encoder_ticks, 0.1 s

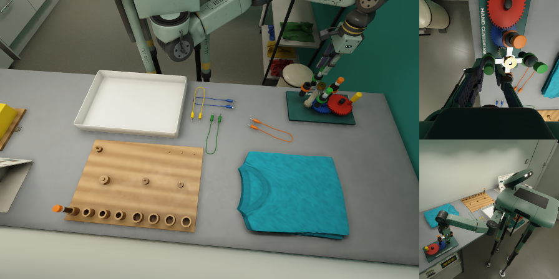R joints -110 106 79 77 76 104 138, 427 536 188, 1 -1 -100, 95 -32 1, 24. Torso joints 618. Base. Camera 884 -15 720, -43 10 -90, 22 98 0
794,3250,2946,2929,2914,3227,3618,24,618,0,0,2048

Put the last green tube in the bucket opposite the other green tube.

795,3250,2947,2929,2915,3227,3618,31,618,0,0,2048
